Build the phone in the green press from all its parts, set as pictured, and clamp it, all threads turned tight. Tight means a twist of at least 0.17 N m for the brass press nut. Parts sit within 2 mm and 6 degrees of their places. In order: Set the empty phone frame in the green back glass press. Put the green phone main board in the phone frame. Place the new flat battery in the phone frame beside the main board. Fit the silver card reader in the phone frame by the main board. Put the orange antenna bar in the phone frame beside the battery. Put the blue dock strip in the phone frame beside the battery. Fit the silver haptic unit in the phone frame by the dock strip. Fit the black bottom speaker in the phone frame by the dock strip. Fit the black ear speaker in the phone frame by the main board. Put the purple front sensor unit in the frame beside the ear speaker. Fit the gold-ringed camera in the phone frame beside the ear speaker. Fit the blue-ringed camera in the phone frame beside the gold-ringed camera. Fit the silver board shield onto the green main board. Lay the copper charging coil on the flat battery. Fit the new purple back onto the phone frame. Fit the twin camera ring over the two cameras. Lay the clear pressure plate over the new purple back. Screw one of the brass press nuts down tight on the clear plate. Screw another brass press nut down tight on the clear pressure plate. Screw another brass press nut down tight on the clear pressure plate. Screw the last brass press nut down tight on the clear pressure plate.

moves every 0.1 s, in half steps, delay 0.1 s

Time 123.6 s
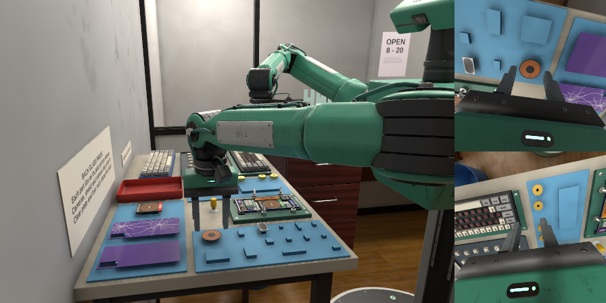C516 R525566497499600500516500401036e562495581 L490585400499600500401499484050e556520335

hold
hold
L502510499
L502518499
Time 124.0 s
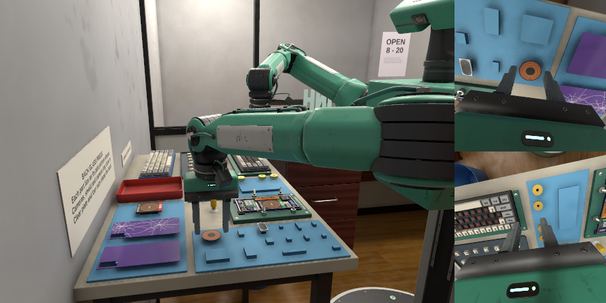C516 R525566497499600500516500401036e562495581 L490587400499600500401499484050e556521335

L502516499
hold
hold
L502496499500500500497
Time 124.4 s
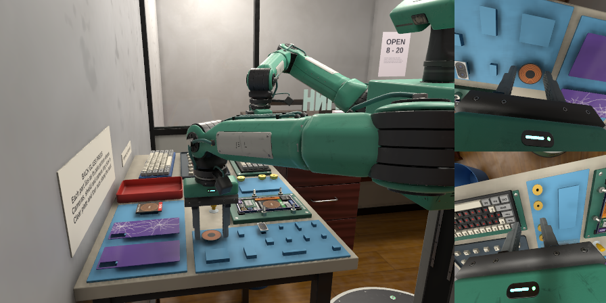C516 R525566497499600500516500401036e562495581 L490590400499600500401499484050e555522335

hold
L502498499502500499497
hold
L501498498500500500497
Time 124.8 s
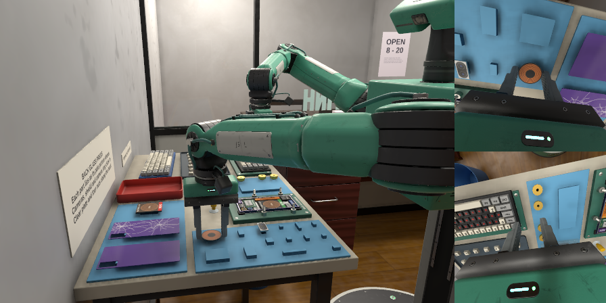C516 R525566497499600500516500401036e562495581 L490589400500600501401500484044e555522335

hold
L502498499
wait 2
L502498499500500500507
hold
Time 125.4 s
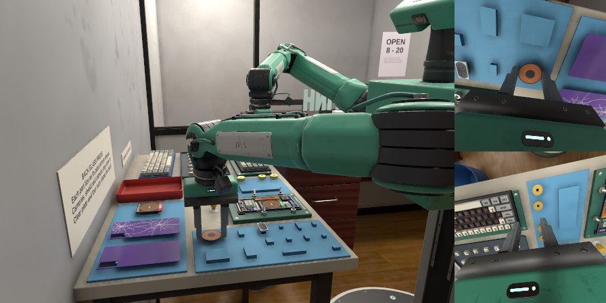C516 R525566497499600500516500401036e562495581 L490589400500600501401500484043e555522335

hold
hold
L502492499
L502482499
L502480499
